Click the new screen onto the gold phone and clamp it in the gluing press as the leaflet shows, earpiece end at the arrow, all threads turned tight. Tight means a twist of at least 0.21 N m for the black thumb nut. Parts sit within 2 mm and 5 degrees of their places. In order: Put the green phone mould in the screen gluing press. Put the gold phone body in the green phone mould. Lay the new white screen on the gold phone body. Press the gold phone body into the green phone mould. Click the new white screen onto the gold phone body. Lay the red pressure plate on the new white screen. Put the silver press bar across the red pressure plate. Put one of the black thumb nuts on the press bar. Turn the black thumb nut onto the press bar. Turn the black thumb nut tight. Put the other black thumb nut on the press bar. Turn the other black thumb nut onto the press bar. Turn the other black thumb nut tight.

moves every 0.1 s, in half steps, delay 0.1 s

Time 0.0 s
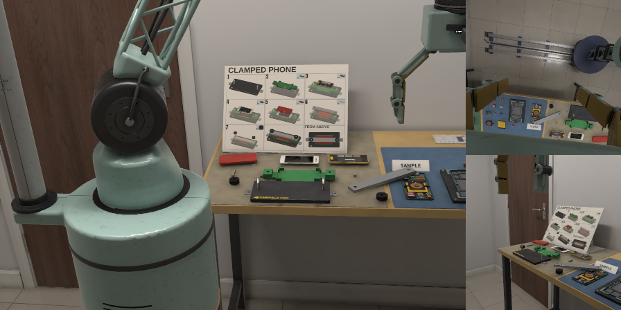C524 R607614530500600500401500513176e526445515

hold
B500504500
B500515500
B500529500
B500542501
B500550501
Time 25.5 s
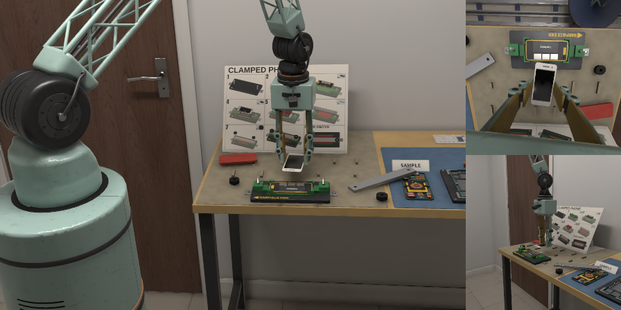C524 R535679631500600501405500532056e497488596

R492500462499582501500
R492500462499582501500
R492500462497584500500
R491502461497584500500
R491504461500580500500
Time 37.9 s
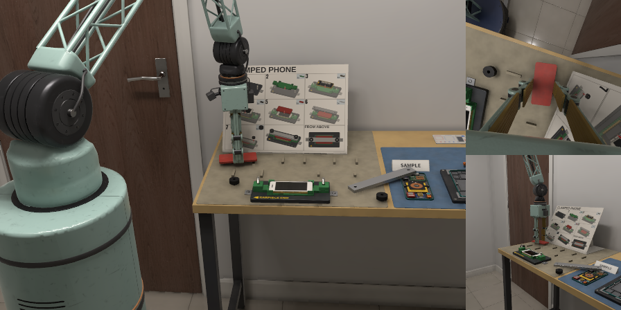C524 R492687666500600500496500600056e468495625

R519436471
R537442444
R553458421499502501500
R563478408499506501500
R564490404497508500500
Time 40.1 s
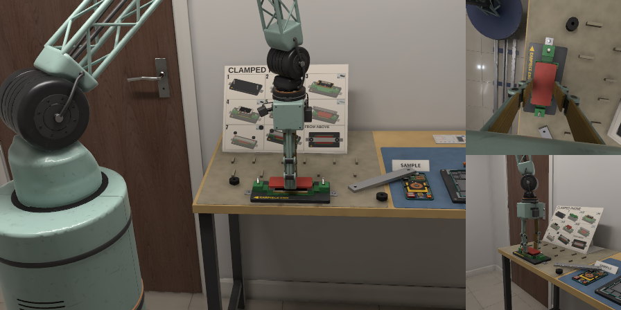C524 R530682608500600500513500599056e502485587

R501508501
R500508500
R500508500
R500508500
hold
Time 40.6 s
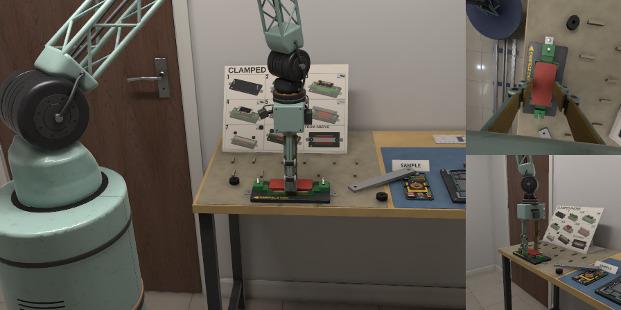C524 R530685609500600500513500599056e503487587

hold
R500502500500500500512
hold
hold
hold
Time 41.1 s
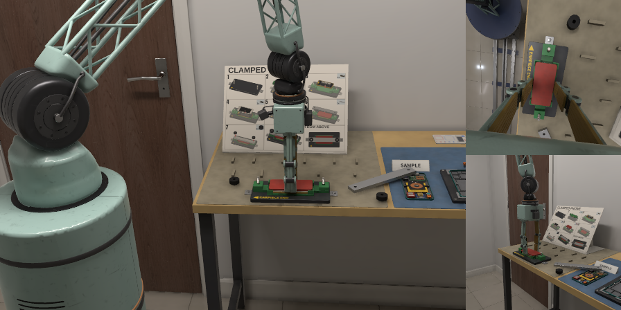C524 R530685609500600500513500599068e504487587

R500492500
R500480500
R503462500
R510442501
R536446506500496500496
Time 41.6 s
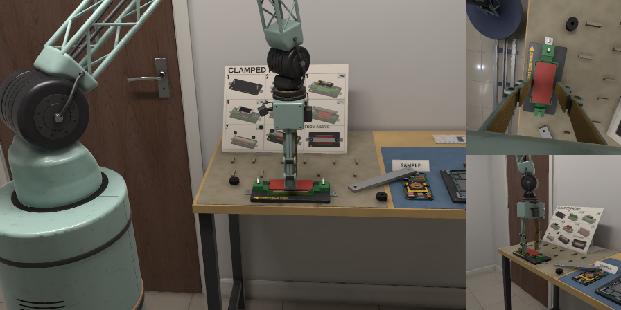C524 R531681609500600500513500599069e502484586

R577468512500490500500
R608494514497482500492
R618502516499474499500
R616500517498468496495
R618500518500468494500
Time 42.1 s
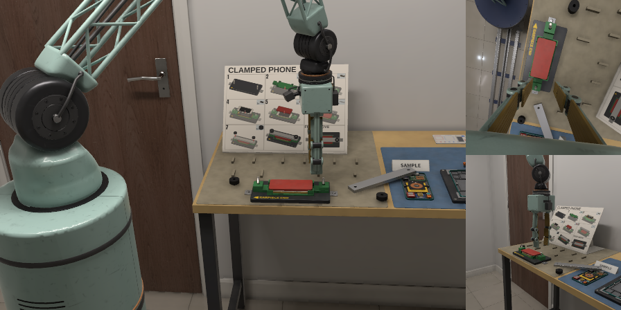C524 R551673612500600499501501600061e506484580

R616502517500468494496
R616502514501468493500
R612506516501470493496
R606512516501474493500
R592524513501480493500
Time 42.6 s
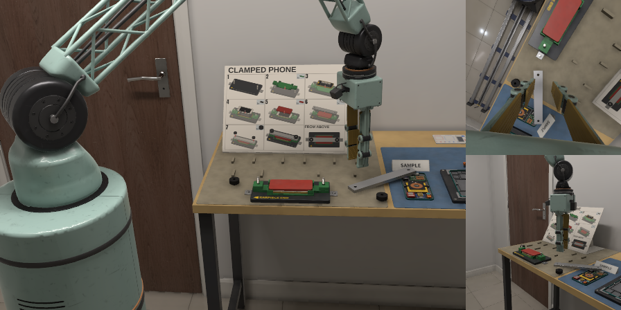C524 R582673616502600499471501596048e518496578

R568534510501488493500
R544536506
R521532504503498494500
R506522500
R500510500
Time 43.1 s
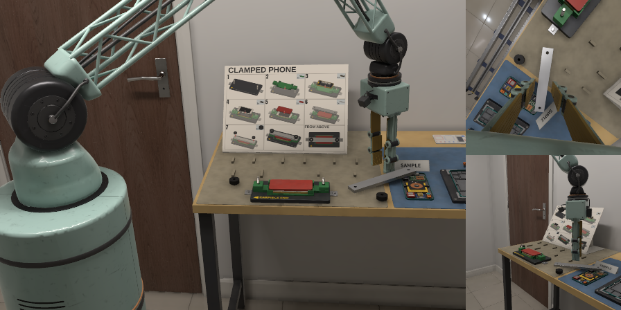C524 R598680619503600500461502592048e526509579

hold
hold
hold
R500510500
R500520500
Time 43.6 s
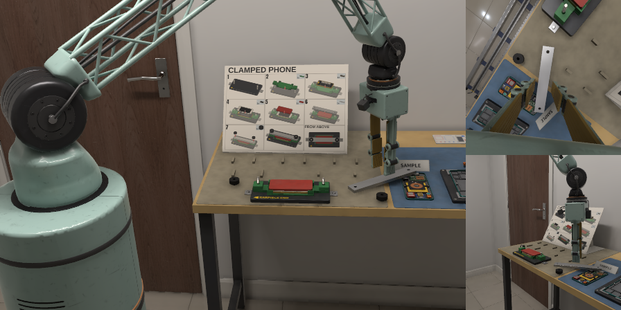C524 R598681619505600500461501592048e526509579

R500530500
R500532500
R501528501
R501518501
R500506500
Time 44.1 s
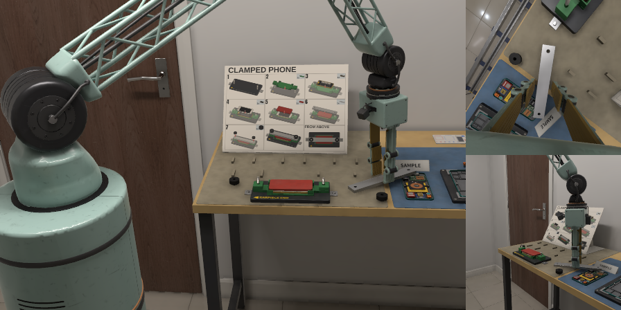C524 R598689619505600500461502592048e529514580

hold
hold
R500500500501500499476
hold
R500500500500500500500
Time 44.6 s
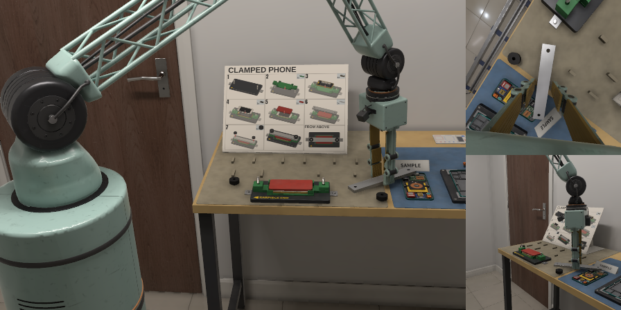C524 R598689619505600501461501592048e529514580

hold
hold
hold
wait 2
R500488500
R499472499
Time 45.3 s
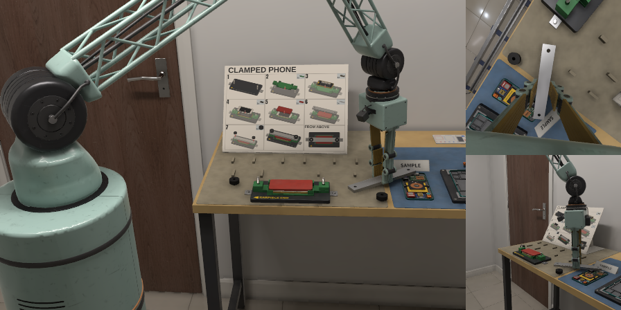C524 R598689619505600501461501592033e529514580

R489448497
R473432496
R439432492499502501500
R412444488499506501500
R396466484497516503500
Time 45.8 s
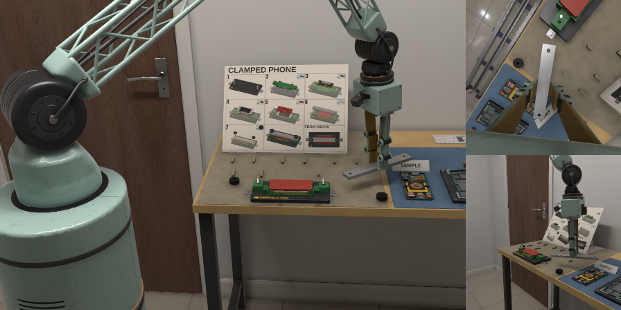C524 R592676618506600501462501592033e522501578

R388482481499524507500
R385492484499530510500
R386494483499534510500
R386494483497536509500
R385494482497536509500
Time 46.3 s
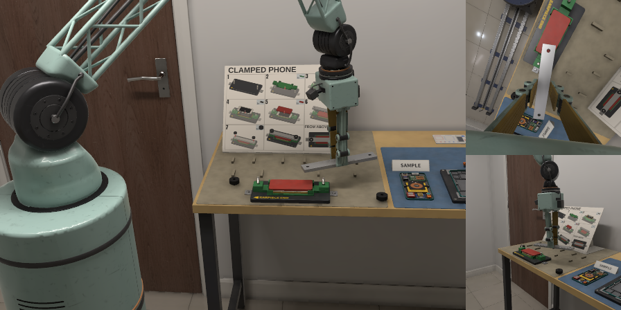C524 R562671614505600501484500599033e508485579

R389496483500532508500
R399504484500528508500
R420514488499520507500
R439522492499512507500
R464526494
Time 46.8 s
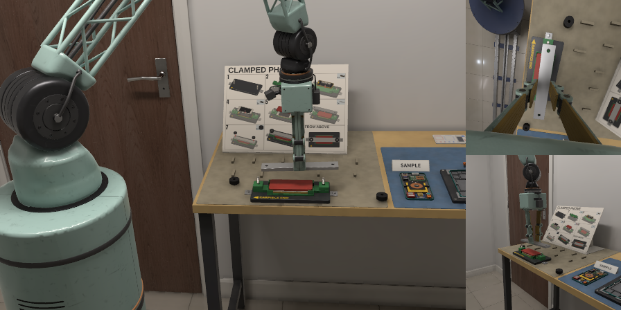C524 R535671609502600501511499599033e498477581

R486524498
R496514499
hold
hold
hold
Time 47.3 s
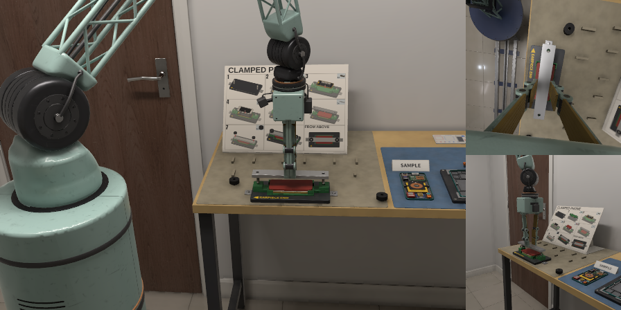C524 R530676608500600500513500599033e499480584

hold
R500502500
R501506501
R501508501
R500510500
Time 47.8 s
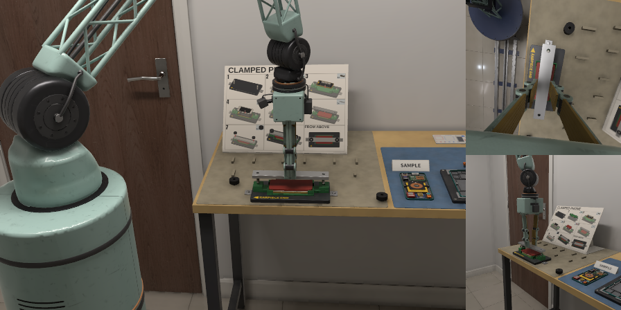C524 R530677609500600500513500599033e499481584

R500510500
R500510500
R500510500
R500510500
R501510501
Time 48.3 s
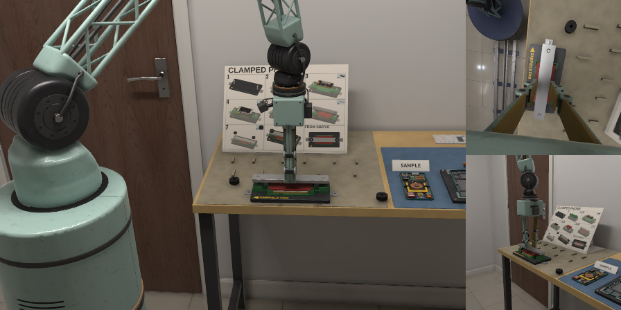C524 R530680609500600500513500599033e501483585

R500510500
R500510500
R500510500
hold
hold
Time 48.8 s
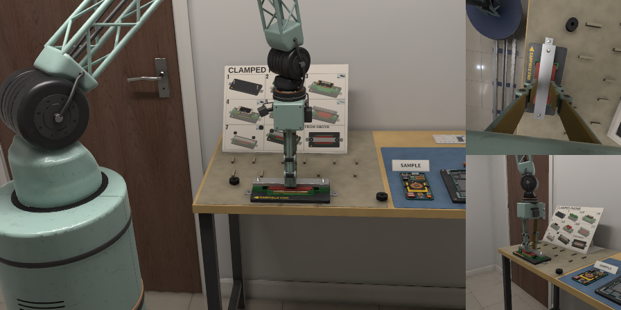C524 R530683609500600500513500599033e503485586

R500500500500500500500
hold
hold
R500502500500500500512
hold
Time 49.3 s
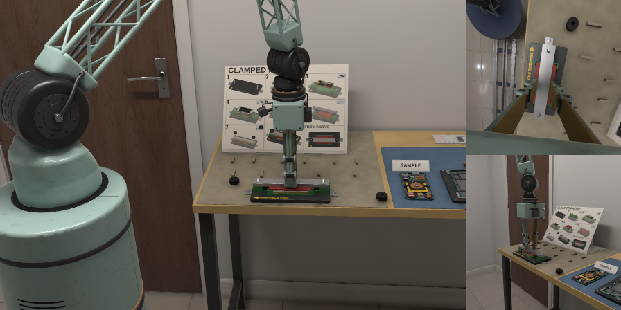C524 R530683609500600500513500599033e502485587

hold
hold
R500496500
R500486500
R503474500
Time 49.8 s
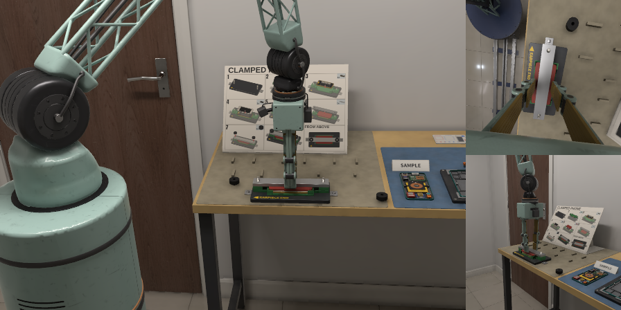C524 R530682609500600500513500599045e502485587

R518464495500496500500
R539464491500490500500
R560476486499470501500
R572492483499450501500
R572502483500436500500
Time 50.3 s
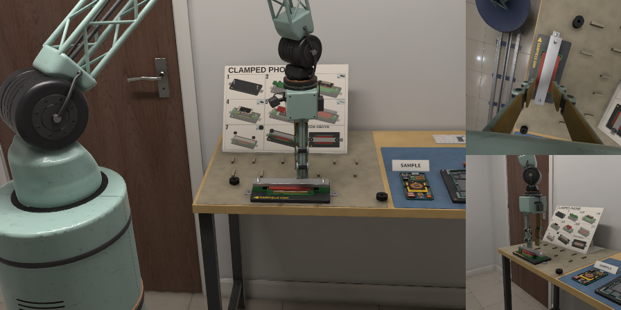C524 R540675607500600500497500600045e502481581

R566500483501428499500
R563500483500426497500
R562500484500426497500
R563500486500426497500
R562500484500426497500
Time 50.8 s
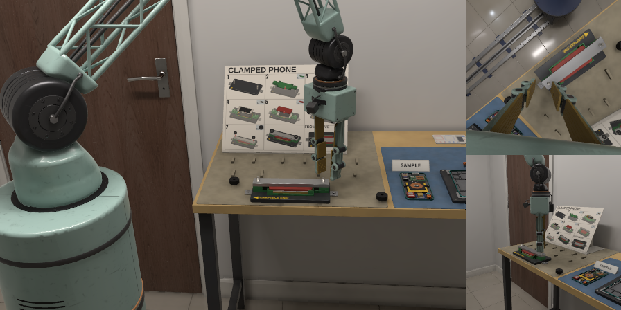C524 R558675602499600500435499576045e511485574

R563500483500426497500
R563500483500426497500
R562500484500426497500
R563502486500428497500
R565506484500428497500
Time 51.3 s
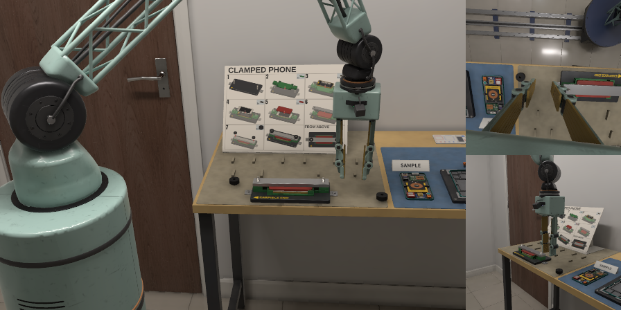C524 R575675598499600500401499516045e519490568

R569510483500428497500
R566518483500442497500
R558526486500462497500
R537530491500480497500
R515528495
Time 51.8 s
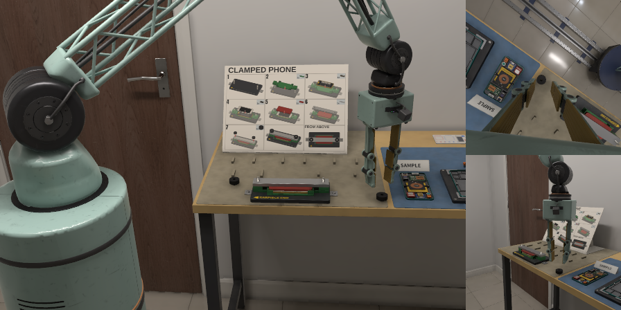C524 R591679594498600500407498465045e527499564

R504516501
R500506500
hold
hold
R500510500
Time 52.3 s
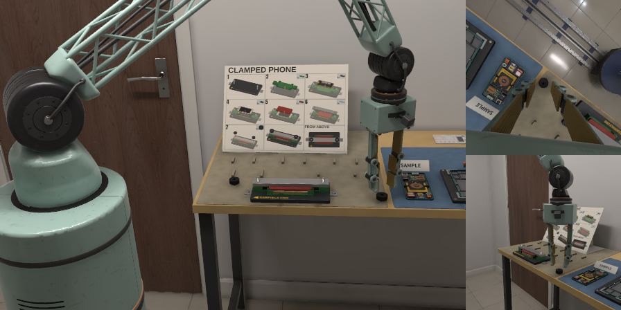C524 R592682593500600500407500463045e530502565

R500520500
R500530500
R499532501
R499526501
R500520500
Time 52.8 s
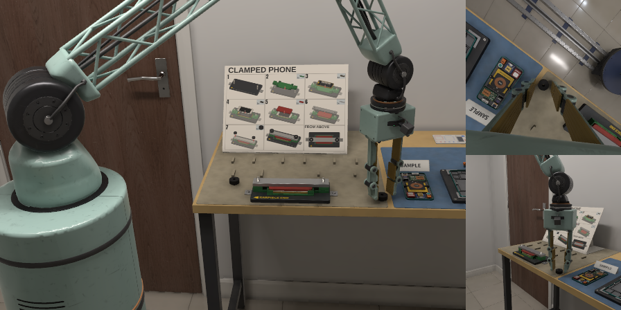C524 R592689593500600500407499464045e532506566

hold
hold
hold
R500500500501500499476
hold
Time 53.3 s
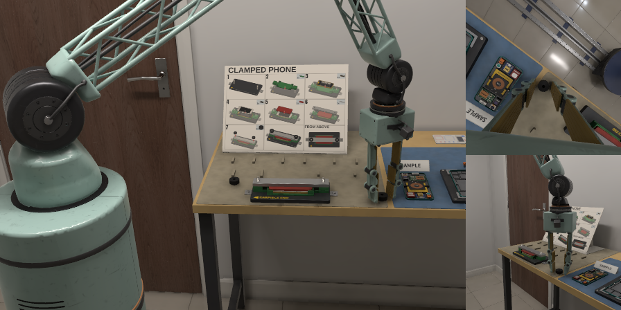C524 R592690593500600500407500464045e532508566

R500500500500500500500
hold
hold
hold
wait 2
R500488500
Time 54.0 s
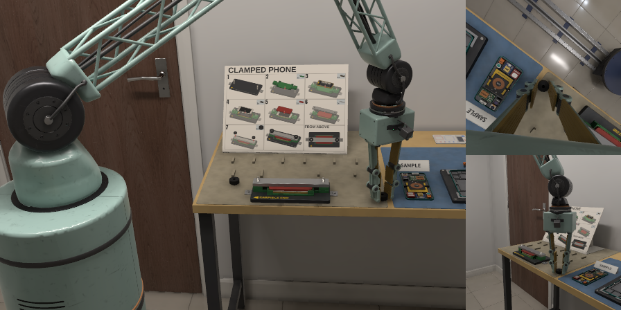C524 R592690593500600500407500464030e532508566

R497474500500498500500
R486456503500490500500
R473450508499478501500
R458452515499454501500
R447464518499432501500
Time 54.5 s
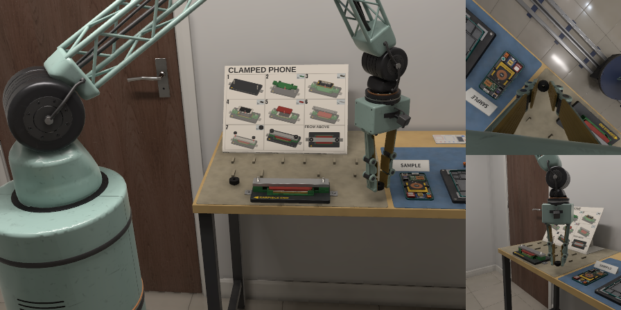C524 R588681594501600500412501452030e528501565

R438476518499420501500
R435484519499414501500
R434488520500412503500
R435492521499414504500
R435494521499414504500
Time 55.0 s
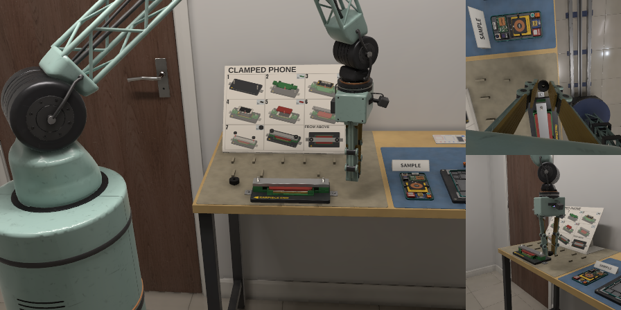C524 R571675600502600500472501404030e518490570

R434496520500418503500
R438496518500434503500
R445498517500454503500
R461504512500474503500
R475508506500490503500
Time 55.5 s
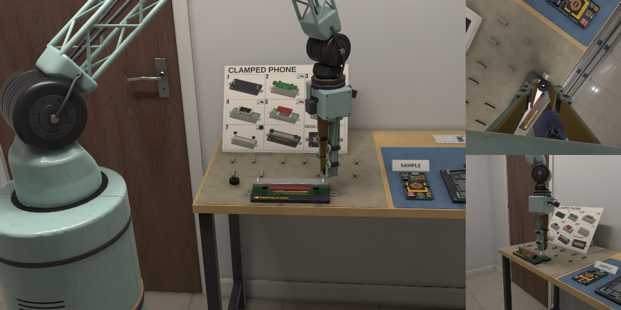C524 R555675605501600500532500405030e510485576

hold
R499502501
hold
hold
R500502500
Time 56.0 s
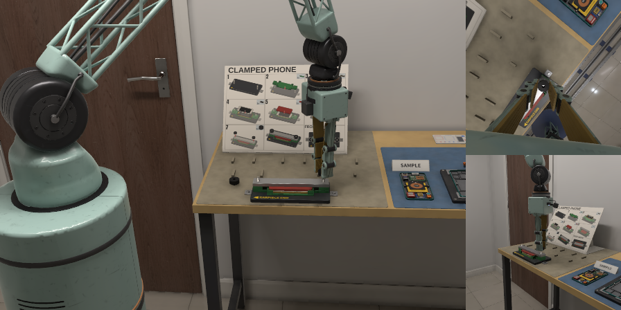C524 R553676606500600500534500406030e509485577

R500506500
R500508500
R500508500
R500508500
R500510500
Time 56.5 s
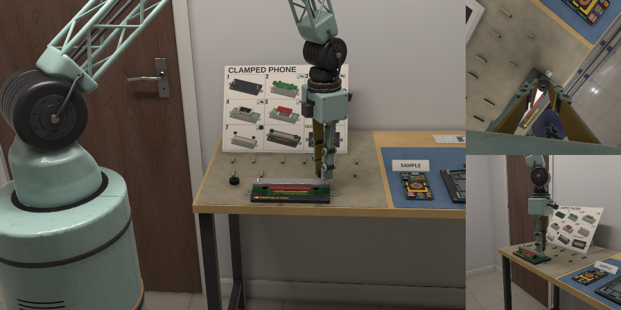C524 R553677606500600500534500406030e510486577

R500510500
R500508500
R500506500
R500500500
hold
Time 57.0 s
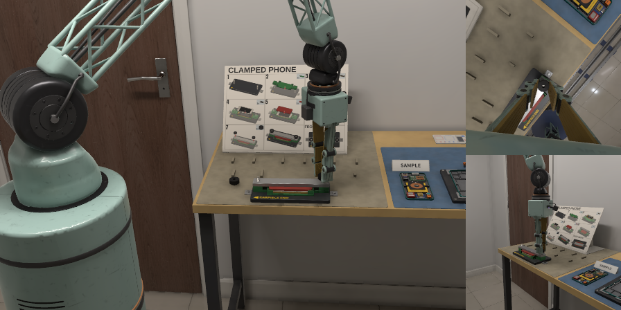C524 R553679605500600500534500406030e511488578

hold
hold
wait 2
R500500500500534500500
R500500500499566499500
R500500500499578499500
